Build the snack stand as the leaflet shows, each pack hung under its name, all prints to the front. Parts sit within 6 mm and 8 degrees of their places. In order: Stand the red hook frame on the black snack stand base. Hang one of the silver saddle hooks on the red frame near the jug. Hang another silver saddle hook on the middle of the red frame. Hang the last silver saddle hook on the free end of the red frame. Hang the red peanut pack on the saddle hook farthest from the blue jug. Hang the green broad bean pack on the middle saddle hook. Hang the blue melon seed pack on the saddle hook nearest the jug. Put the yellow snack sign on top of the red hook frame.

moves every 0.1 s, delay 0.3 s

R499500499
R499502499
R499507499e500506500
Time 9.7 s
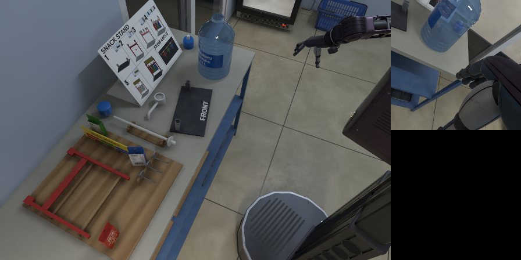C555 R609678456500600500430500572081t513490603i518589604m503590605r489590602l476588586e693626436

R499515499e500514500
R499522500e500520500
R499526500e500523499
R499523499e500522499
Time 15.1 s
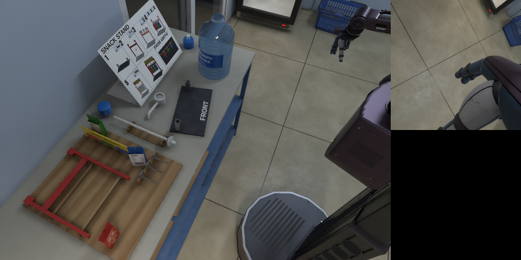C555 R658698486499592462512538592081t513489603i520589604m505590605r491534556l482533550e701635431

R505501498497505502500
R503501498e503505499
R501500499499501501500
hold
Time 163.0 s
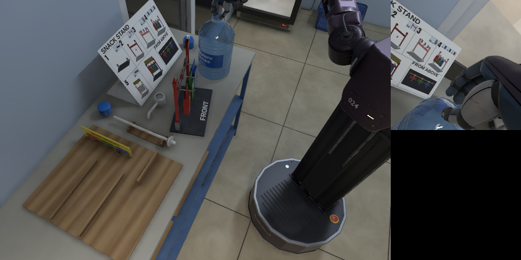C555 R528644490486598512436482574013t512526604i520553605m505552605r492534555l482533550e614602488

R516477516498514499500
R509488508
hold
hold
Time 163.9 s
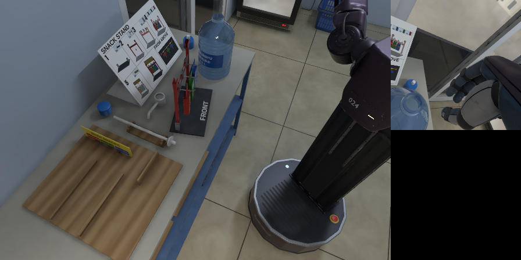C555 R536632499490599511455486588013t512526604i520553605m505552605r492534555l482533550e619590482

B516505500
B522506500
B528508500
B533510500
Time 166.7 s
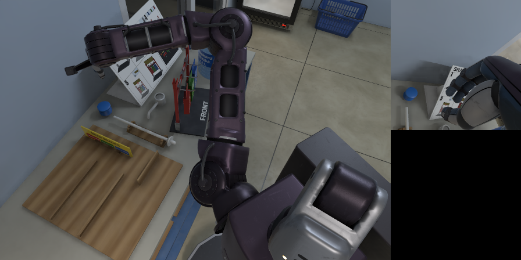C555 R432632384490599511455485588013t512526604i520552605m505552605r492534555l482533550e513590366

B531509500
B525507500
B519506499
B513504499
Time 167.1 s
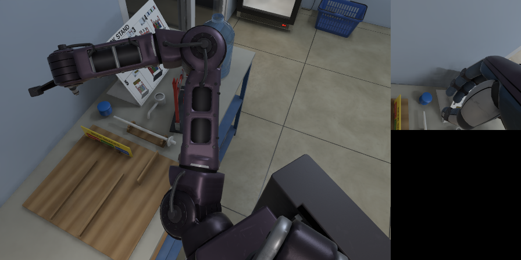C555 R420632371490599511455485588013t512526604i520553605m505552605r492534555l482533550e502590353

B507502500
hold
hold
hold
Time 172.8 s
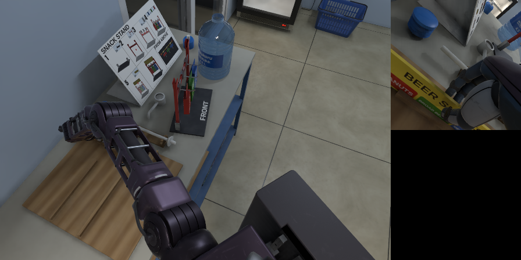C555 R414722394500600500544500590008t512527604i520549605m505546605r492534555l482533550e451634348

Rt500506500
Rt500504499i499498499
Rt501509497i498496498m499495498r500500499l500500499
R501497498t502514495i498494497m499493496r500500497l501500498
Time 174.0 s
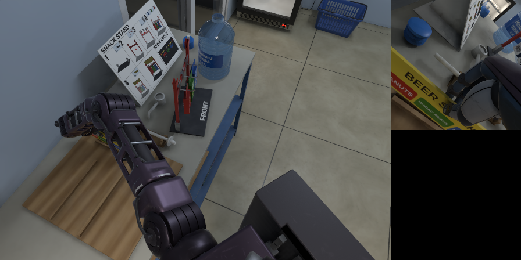C555 R414708394500600500544500590000t512531604i520543605m503542605r492534550l482533546e455625350

R497446495500493500500e515468500
R493446493501488500500r500501498l500501499e510463494
R490447490501483500500e512463492
R488447488501480500500e516467493
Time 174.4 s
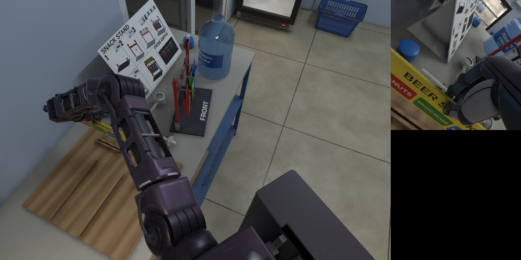C555 R414689393499600500540500592000t512531604i520543605m505543605r492534549l482534544e462612352

R489448489501479501500
R489447489501479501500
R488447489501479501500r499501499l500501499
R488447489501479500500
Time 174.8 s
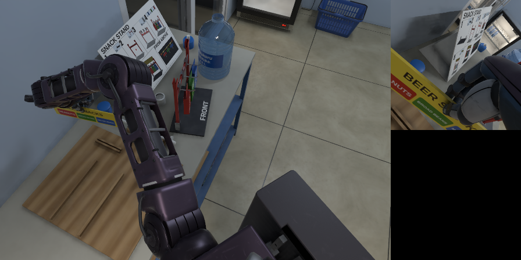C555 R409667389499600502515498599000t512531604i520543605m505543605r492535547l482534543e468597349

R488448489501479500500
R489449489501479500500
R489449489501479501500
R490453490500481501500
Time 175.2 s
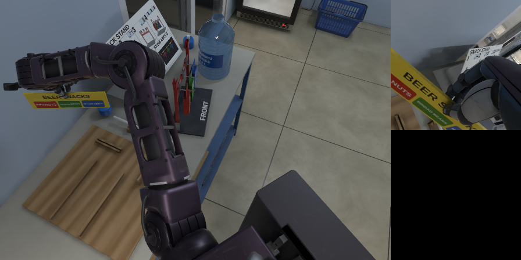C555 R404643385498600503481496598000t512531604i520543605m505543605r491536547l481535542e476590346

R492461491500485501500
R494474494501489500500
R497488496
hold
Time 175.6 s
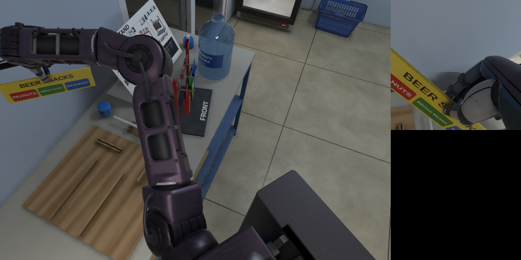C555 R400626382496600503459496591000t512531604i520543605m505543605r491536547l481535542e479587345

hold
hold
hold
hold
R500500498
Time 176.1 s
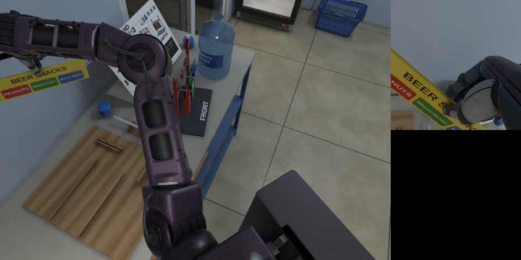C555 R400624381496600504455495589000t512531604i520543605m505543605r491536547l481535542e479586345

R500501498
Ri498495498m499491495
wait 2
B498500500
B493499500
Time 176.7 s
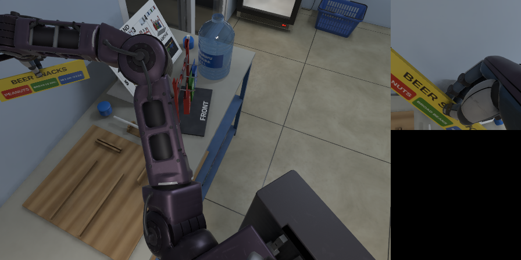C555 R399624381496600504455495589000t512531604i520543605m506542605r491536547l481535542e479586345

B484499500
B475499499
B467498499
B460497499
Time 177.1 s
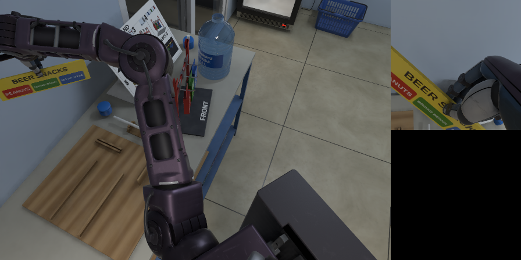C555 R401624382496600504455495589000t512531604i520543605m506542605r491536547l481535542e482586347

B453497499
B448496499
B443496499
B439496499
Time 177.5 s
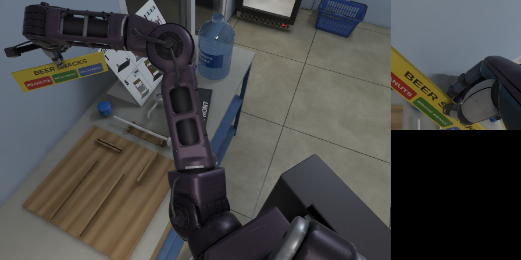C555 R418624394496600504455495589000t512531604i520543605m506542605r491536547l481535542e496586357

B435496499
B434495499
B433495499
B432495499
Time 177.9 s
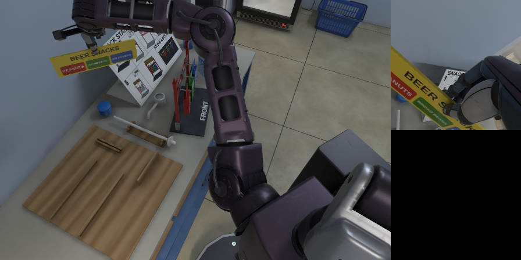C555 R440624409496600504456495589000t512531604i520543605m506542605r491536547l481535542e517586371

B435496499
B437496498
Rt501515494i499495498m498490494 B442496498
R498499497500500500500 B446496499
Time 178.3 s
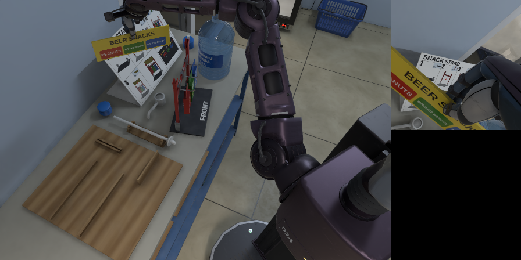C555 R464624426496600504456495590000t512531604i520543605m506542605r491536547l481535542e540586388

B452497500
B458497499
B465498499
B473498499
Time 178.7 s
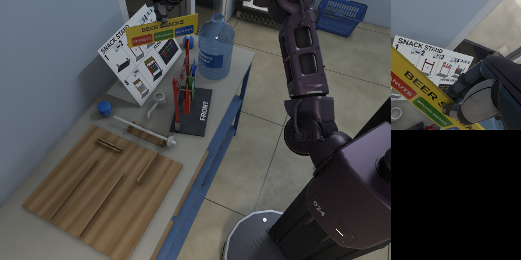C555 R481624438496600503456495590000t513531604i520543605m507542605r491536547l481535542e560586401

B481499500
B490499500
hold
hold
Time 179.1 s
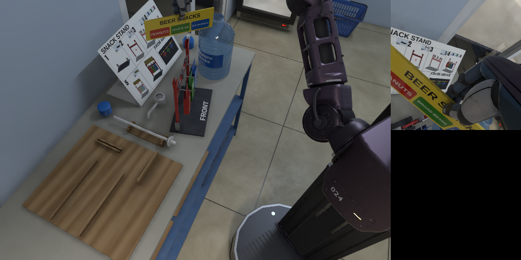C555 R492624445496600503456495590000t513531604i520543605m507542605r491536547l481535542e570586408

hold
Ri499496499m497490494
hold
hold
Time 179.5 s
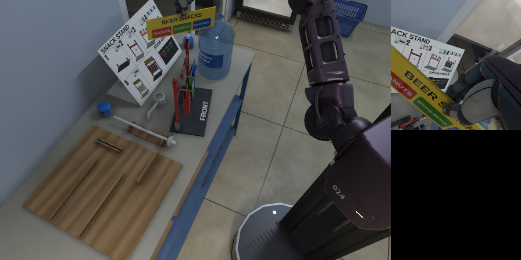C555 R491624445496600504456495590000t513531604i520543605m507542605r491536547l481535542e571586408

hold
hold
R499503498500494500500
R499506498500488500500
R499510499500482500500
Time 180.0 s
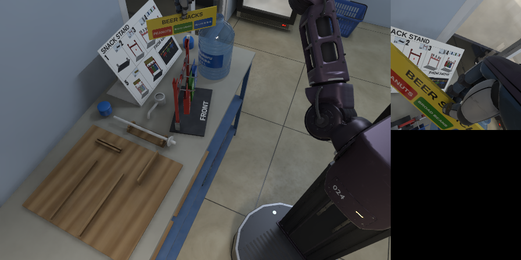C555 R491624445496600504456495590000t513531604i521544606m507542605r491536547l481535542e571586408

R499512499500478500500
R498513498500475501500
R497514498500475501500
R498514498501475500500
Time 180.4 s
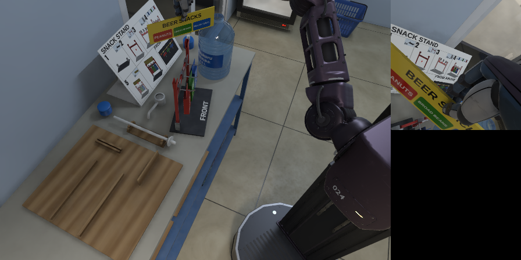C555 R491628445495600502437495577000t513531604i521544606m507542605r491536547l481535542e575592412

R498514498501475500500
R497513497500475500500
R497513498500476500500
R498514498500476500500
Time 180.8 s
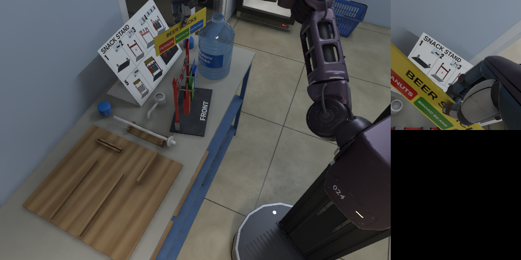C555 R490633445494600501416494554000t513531604i521544606m507542605r491536547l481535542e578601418

R498515498501477500500
R498518498501482500500
R498521498500487500500
R499519498
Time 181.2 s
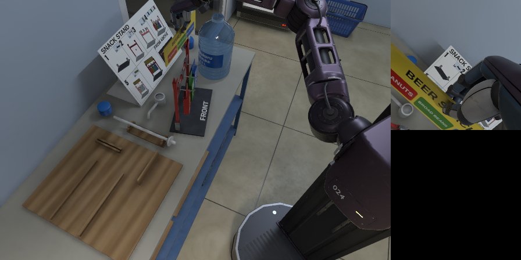C555 R489639445494600499403494522000t513531604i521544606m507542605r491536547l481535542e576611421

R500516498500498500500
R501509498
hold
hold
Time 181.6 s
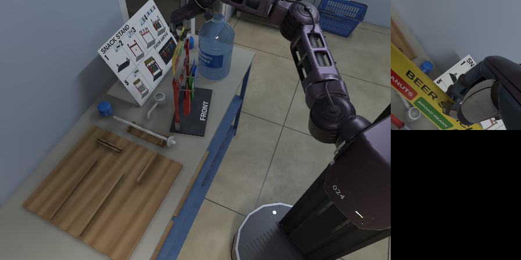C555 R488647445494600498400494507000t513531604i521544606m507542605r491536547l481535542e576616422

hold
R500502499
R500504499500499500500
R500505498
R500506498500499501500
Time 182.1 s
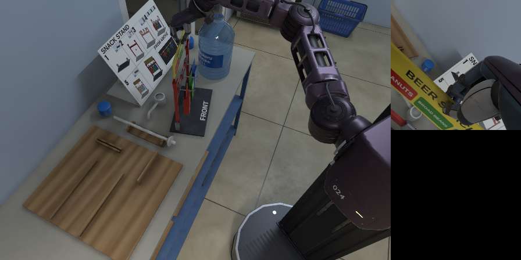C555 R488649445494600498400494507000t513531604i521544606m507542605r491536547l481535542e576617422

R500507498
R500508498
R500508498
R500508499
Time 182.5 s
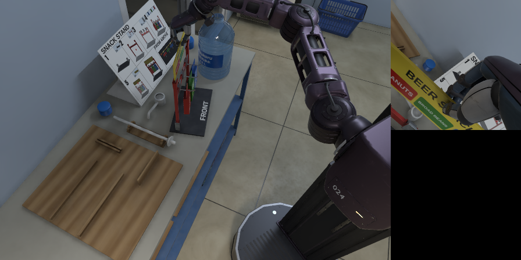C555 R488652445493600498400493505000t513531604i521544606m507542605r491536547l481535542e577618422

R500509499
R500509498
R500507498
R500505498
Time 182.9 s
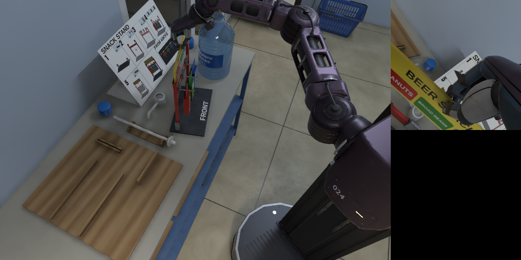C555 R489655445493600498400493505000t513531604i521544606m507542605r491536547l481535542e577619422

R500503498
hold
hold
Rt500508498i499498499m498495497
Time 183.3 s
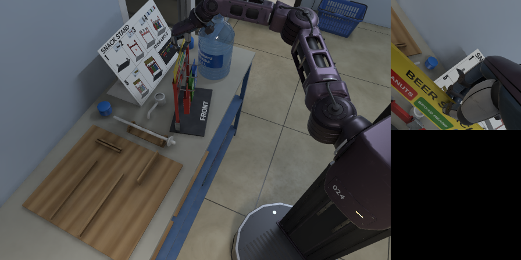C555 R489658445493600498400493505000t513531604i521544606m507542605r491536547l481535542e577620423

Rt500499500i500499500m500499500
Rt500498500i500502500m500502500
Rt500496500i500505501m501504500
Rt500491500i500512499m501514500r500500501l500500501
Rt500489500i500514499m500513500r500498505l501498503
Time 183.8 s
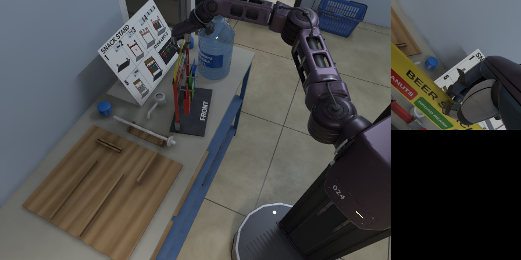C555 R489658445493600498400493505002t513529605i521545606m506543605r491536547l481535542e577620423

Rt500495500i500511499m499509500r500499504l500499503
Rt500501500i500503499r501498504l501498505
Rm499500500r500500504l500499503
hold
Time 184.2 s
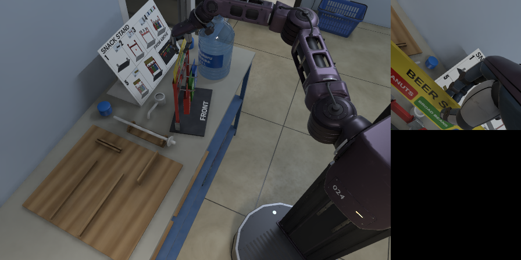C555 R489658445493600498400493505022t513521605i520555606m507555605r491535549l482534544e577620423

Rr500501503l500500501
Rr500500502l500500501
R500496499l501500501
R501489499l501500501
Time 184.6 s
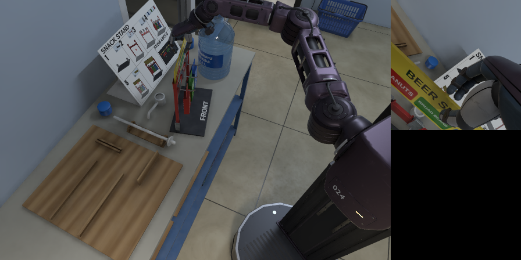C555 R489658445493600498400493505020t513523605i520556605m506556605r491534554l482533548e577620423

R506482500
R514477502l500500501
R527476506
R540479510
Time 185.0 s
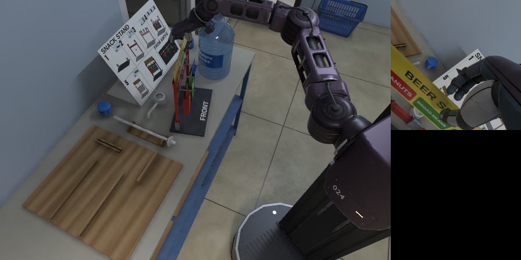C555 R489655445493600498400493505020t513523605i520556605m506556605r492534555l482533549e578619422

R548481513
R551483514e534496496
R547485512
R540487510
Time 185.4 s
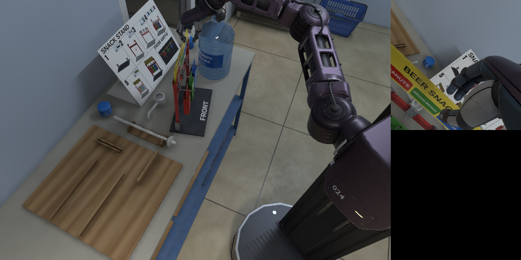C555 R504645450493600498400493506020t513523605i520556605m506556605r492534555l482533550e589617422

R526491506
R511496502
R502499499
hold
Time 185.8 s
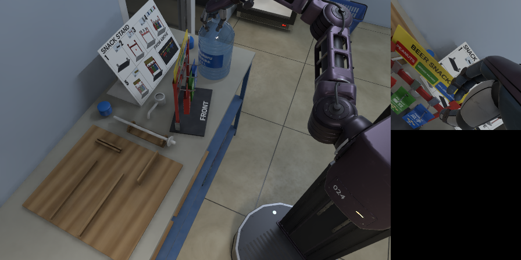C555 R520641454492600498400492506020t513523605i520556605m506556605r492534555l482533550e600616420

hold
hold
hold
hold
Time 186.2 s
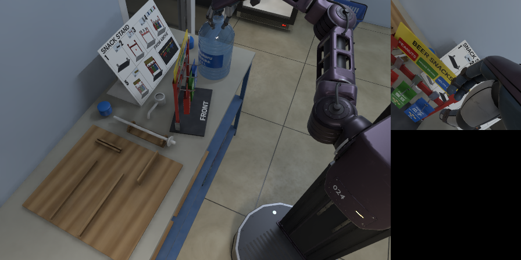C555 R521640455493600498400493505020t513523605i520556605m506556605r492534555l482533550e600616420

hold
hold
hold
hold
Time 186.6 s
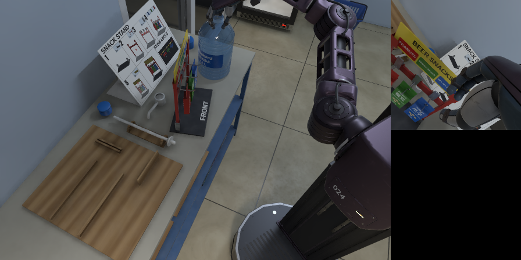C555 R521640455493600498400493505020t513523605i520556605m506556605r492534555l482533550e600616420

hold
hold
hold
hold
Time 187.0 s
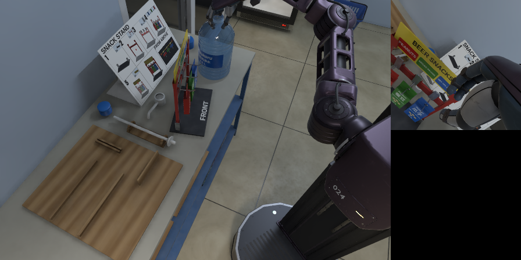C555 R521640455493600498400493505020t513523605i520556605m506556605r492534555l482533550e600616420

done
